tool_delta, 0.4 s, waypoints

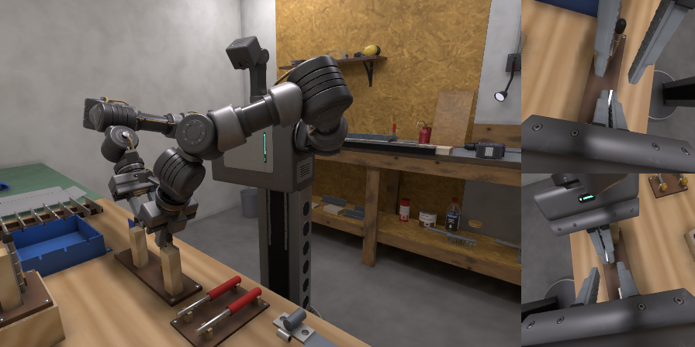R -264 271 654, 43 80 -42, -70 0 -72, 30. L -236 310 626, -38 85 37, 69 0 72, 2. Base. Camera 406, -1 25 97, 100 3 0

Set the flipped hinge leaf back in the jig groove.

R500501502500500500500 L499500501500500500530 B500500500
